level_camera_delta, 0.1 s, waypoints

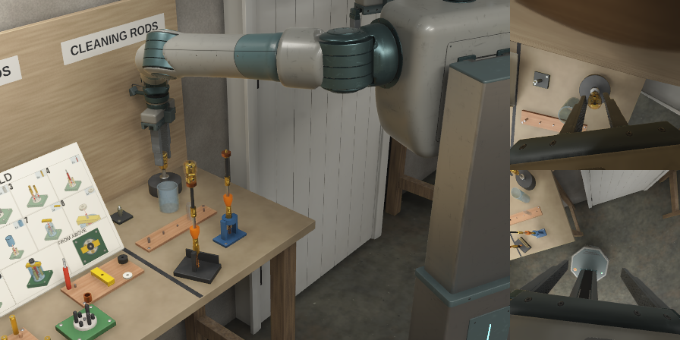R 299 576 1614, 0 100 0, 92 0 40, 128. L -285 921 1744, 0 100 0, 32 0 95, 40. Base. Camera 1032, -1 48 87, 100 2 0

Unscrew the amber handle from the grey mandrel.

R500500500500500500500 L499500500500601500500 B500500500
